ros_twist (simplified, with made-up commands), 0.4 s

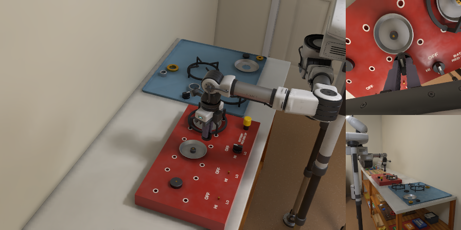R 550 379 167, 0 0 -100, -30 -96 0, 12. Base. Camera 280 1518 1164, 26 -74 -62, -93 -36 4

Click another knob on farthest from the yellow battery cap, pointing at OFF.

twist: {linear: {x: -0.121, y: 0.200, z: 0.007}, angular: {x: 0.01, y: 0.00, z: 0.29}}
gripper: {position: 0.000}
cmd_vel: {linear: {x: 0.000, y: 0.000}, angular: {z: 0.000}}
